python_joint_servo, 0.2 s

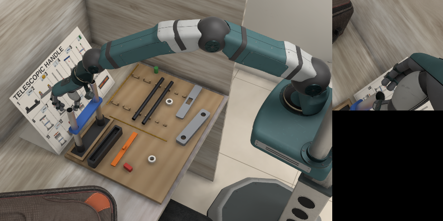R joints -31 57 58 28 3, 695 408 301, -2 2 -100, 88 48 -1, 30, tips 15 24 124, 21 69 125, 4 70 125. Torso joints 745. Base. Camera -82 989 1456, 34 -51 -79, -83 -56 1
arm.servo_j([-0.548, 1.001, 1.017, 0.487, 0.054])
arm.gripper.move(0.030)
arm.move_thumb(0.015, 0.024, 0.124)
arm.move_index(0.021, 0.069, 0.125)
arm.move_middle(0.004, 0.070, 0.125)
torso.move(0.745)
base.move(0.000, 0.000, 0.000)

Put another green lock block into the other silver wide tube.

arm.servo_j([-0.540, 0.966, 1.045, 0.493, 0.055])
arm.gripper.move(0.035)
arm.move_thumb(0.015, 0.022, 0.124)
arm.move_index(0.021, 0.072, 0.125)
arm.move_middle(0.004, 0.072, 0.125)
